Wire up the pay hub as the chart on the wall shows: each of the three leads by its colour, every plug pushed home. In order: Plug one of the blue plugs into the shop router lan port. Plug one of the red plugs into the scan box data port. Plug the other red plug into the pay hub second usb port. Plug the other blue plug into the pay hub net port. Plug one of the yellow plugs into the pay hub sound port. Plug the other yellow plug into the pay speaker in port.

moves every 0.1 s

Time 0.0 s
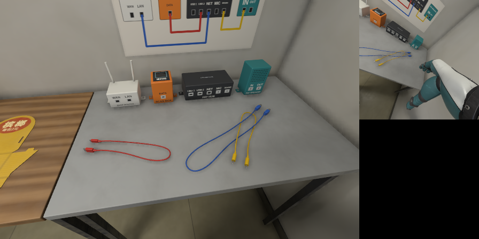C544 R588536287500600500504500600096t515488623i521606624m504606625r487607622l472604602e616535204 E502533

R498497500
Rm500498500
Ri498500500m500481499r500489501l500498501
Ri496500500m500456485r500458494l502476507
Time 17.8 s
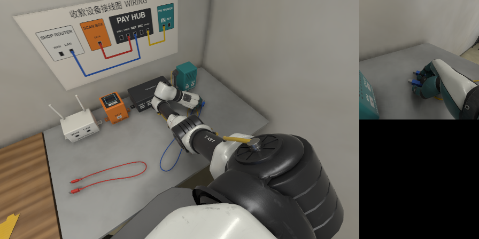C553 R519663404534582547590485460009t516529625i515564625m506543574r490540566l479539560e503610318 E457552

Rt499505500i500496500
Rt499505500i501495500
Rt498505500
Rt498505500i500495500
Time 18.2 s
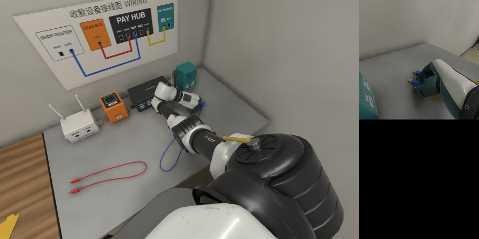C553 R519663404534582547590485460003t517534625i516560626m506543574r490540566l479539560e503610318 E457552

Rt499502499i500499499
Rt499506498i501495498m500500499l500500499
Rt500510496i502491496m500500497r500500497l500500497
Ri501491497
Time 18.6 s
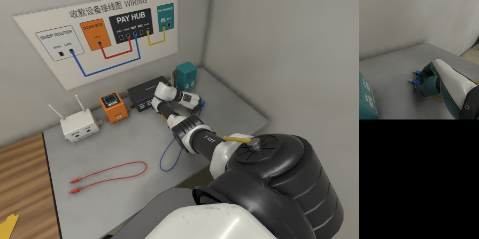C553 R519663404534582546590485460001t517535624i516559625m506543573r490540564l479539558e503610318 E457552

Rt499506498i500495499m500500497r500500497
Rt499504499i500496499m500500497r500500497l501500498
R499498499m500500497l501501498
Rm500500497r500501498l500501498
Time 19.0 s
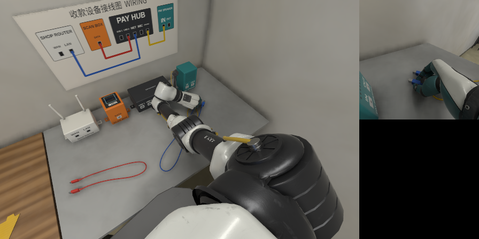C553 R519663404535582546590485460001t516535624i516559625m506544569r490540561l479540555e502610318 E457552

R498498499m500500497
hold
Rr500501499
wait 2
R500496499
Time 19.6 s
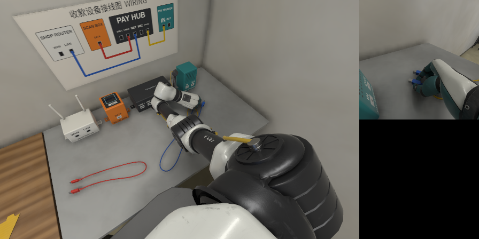C553 R518663404534582546590485460001t516535624i516559625m506544567r490541560l479540554e502610319 E457552

R500492499
R500485498
R499479497501499502500
R493474496501498506500
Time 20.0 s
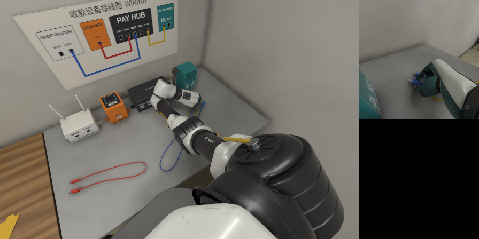C553 R518658404533582547591486460002t516535624i516559625m506544567r490541560l479540554e504612317 E457552

R486472493502496511500
R476475490503493518500
R470482488503491523500t501505499
R467488487503489526500t501507498i501494498r500501499l500501499
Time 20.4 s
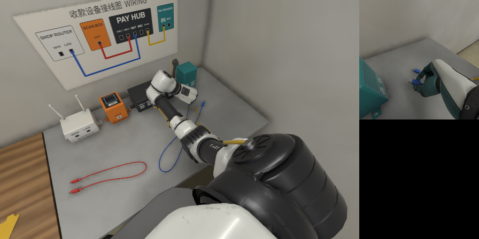C553 R508649401510585552594509468002t516535624i516559625m506544567r490541560l479540554e510618312 E457552

R466492487503487526500t501508498i501493498m500501498r500501498l500501498
R467498487503485526500t501509497i501492497
R467502488503484525500t501510497i501491497m500500497r500501498l500501498
R469506489503484524500t502511497i502490497m500500498r499501498
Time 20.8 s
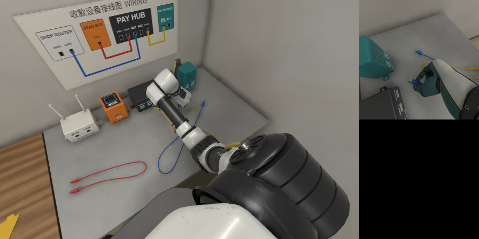C553 R493648397469578553589544488001t516535624i516559625m506545565r490542558l478541552e519623305 E457552

R472508491502485521500
R479508493502488516500m500501499
R486506495501491511500
R493503497
